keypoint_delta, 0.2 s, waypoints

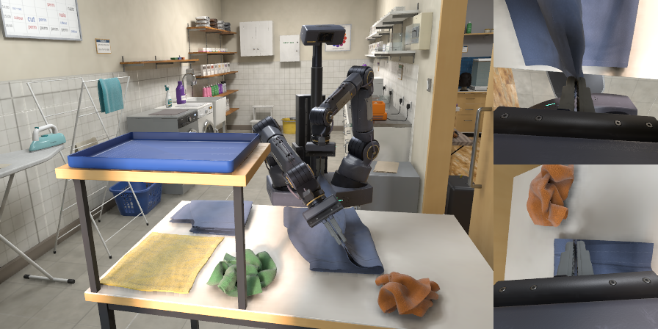R 256 519 1038, 47 72 -52, -85 53 -2, 4. L 274 449 1473, 0 100 0, -97 0 23, 3. Base. Camera 1415, -1 27 96, 100 3 0

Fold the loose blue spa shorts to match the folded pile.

R485512503504498500512495500 L480523504504499499495499501 B500500500
